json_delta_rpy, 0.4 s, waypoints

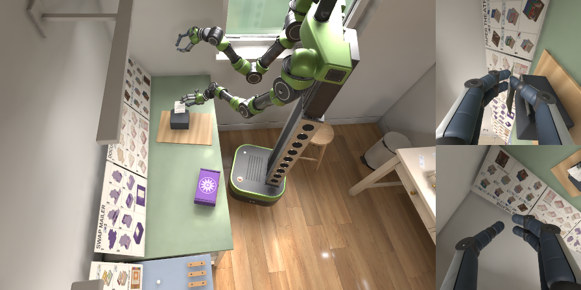R 705 -159 429, 75 27 -61, -62 63 -48, 13, tips 0 -16 145, 12 14 146, -12 14 146. L 659 -12 119, 89 46 0, 0 0 -100, 0, tips 0 7 144, 12 -5 146, -12 -5 146. Base. Camera 273 1041 1387, 6 -52 -85, -98 -21 6

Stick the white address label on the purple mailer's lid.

{"right": {"position": {"x": -0.3, "y": 0.7, "z": 0.2}, "thumb": {"thumb_x": 0.0, "thumb_y": -0.2, "thumb_z": 0.3}, "index": {"index_x": 0.0, "index_y": 0.3, "index_z": 0.1}, "middle": {"middle_x": 0.0, "middle_y": 0.3, "middle_z": 0.1}}, "left": {"position": {"x": -0.4, "y": -0.3, "z": 15.3}, "rotation": {"roll": 0.0, "pitch": -0.1, "yaw": 0.0}, "thumb": {"thumb_x": 0.0, "thumb_y": -13.8, "thumb_z": -6.9}, "index": {"index_x": 0.0, "index_y": 10.9, "index_z": -5.3}, "middle": {"middle_x": 0.0, "middle_y": 10.4, "middle_z": -4.6}}, "base": {"forward": 0.0, "left": -0.1, "turn_left": 0.0}}
